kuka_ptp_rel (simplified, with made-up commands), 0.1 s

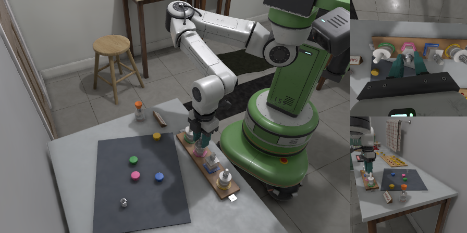R joints 72 99 -98 144 89 -78 80, 678 -68 79, 0 0 -100, 17 99 0, 30. Torso joints 260. Base. Camera 1213 256 802, -55 -46 -70, -64 77 1

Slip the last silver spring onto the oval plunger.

PTP_REL {A1 -0.15, A2 0.67, A3 1.61, A4 -0.75, A5 1.85, A6 -0.44, A7 -0.67}
GRIP(33.8)
